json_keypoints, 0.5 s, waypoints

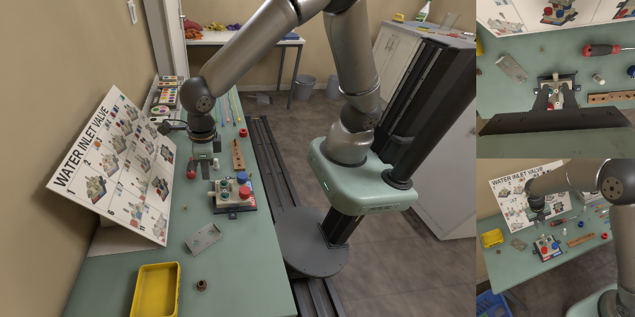R 536 120 943, 0 0 -100, -1 -100 0, 26. Base. Camera 515 555 1379, -11 -73 -67, -99 13 3
{"arm": {"points": [536.7, 120.2, 1063.2, 536.6, 142.6, 943.1, 536.2, 96.9, 943.3]}, "base": [0.0, 0.0, 0.000]}

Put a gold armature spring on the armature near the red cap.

{"arm": {"points": [602.0, 150.4, 1007.2, 602.0, 173.1, 887.1, 601.7, 127.4, 887.2]}}
